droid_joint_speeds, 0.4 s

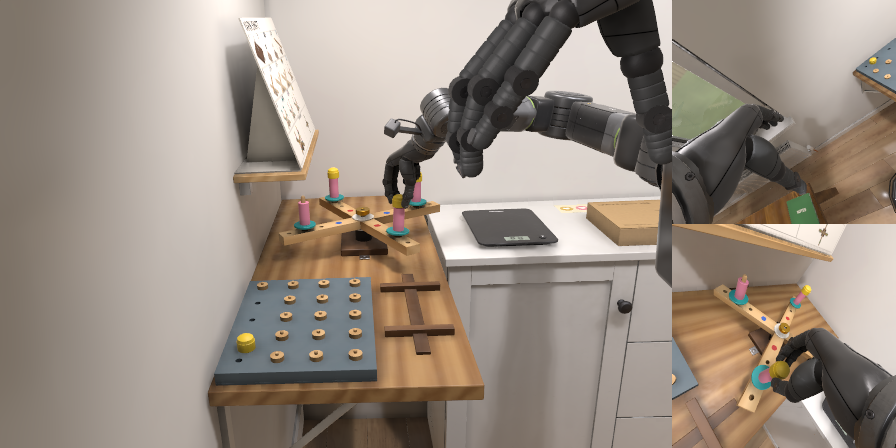R joints 100 80 -88 112 -124 92 -92, 453 -472 156, 7 3 -100, 53 -84 1, 23, tips 16 26 124, 24 65 125, 6 63 125, -10 43 56, -22 42 51. L joints 11 127 32 102 120 -80 30, 365 329 443, 0 0 -100, -100 0 0, 96, tips 15 12 123, 21 -106 124, 4 -106 125, -13 -107 122, -28 -104 102. Torso joints 263. Base. Camera 472 685 526, 10 -93 -34, -100 -8 -5

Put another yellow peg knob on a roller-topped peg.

[-0.02, 0.45, 0.06, 0.09, 0.05, -0.25, -0.41, 0.92, 0.000, 0.000, 0.000, 0.000, 0.000, 0.000, 0.000, 0.000, 0.000, 0.000, 0.000, 0.000, 0.000, 0.000, 0.000, 0.00, 0.00, 0.00, 0.00, 0.00, 0.00, 0.00, 0.00, 0.000, 0.000, 0.000, 0.000, 0.000, 0.000, 0.000, 0.000, 0.000, 0.000, 0.000, 0.000, 0.000, 0.000, 0.000, 0.000, 0.000, 0.000, 0.000]
